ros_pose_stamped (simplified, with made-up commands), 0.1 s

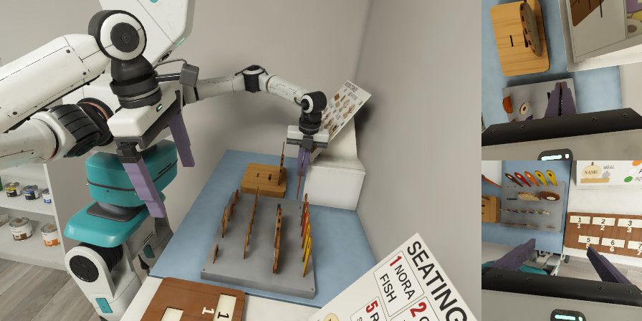R 314 -294 280, 17 26 -95, 3 -97 -26, 128. L 548 212 123, -1 20 -98, 100 7 1, 3. Base. Camera 529 -724 531, -19 90 -39, 97 24 7
right_pose: {position: {x: 0.3139, y: -0.2944, z: 0.2803}, orientation: {x: -0.988, y: -0.002, z: -0.086, w: 0.130}}
right_gripper: {position: 0.1280}
left_pose: {position: {x: 0.5479, y: 0.2118, z: 0.1232}, orientation: {x: -0.678, y: -0.728, z: -0.071, w: 0.073}}
left_gripper: {position: 0.0033}
base: {forward: 0.0000, left: 0.0000, turn_left: 0.000}

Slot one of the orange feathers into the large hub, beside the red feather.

right_pose: {position: {x: 0.3138, y: -0.2943, z: 0.2802}, orientation: {x: -0.988, y: -0.002, z: -0.086, w: 0.129}}
left_pose: {position: {x: 0.5259, y: 0.2534, z: 0.1352}, orientation: {x: -0.681, y: -0.732, z: -0.022, w: 0.023}}
left_gripper: {position: 0.0000}
base: {forward: 0.0000, left: -0.0001, turn_left: 0.000}
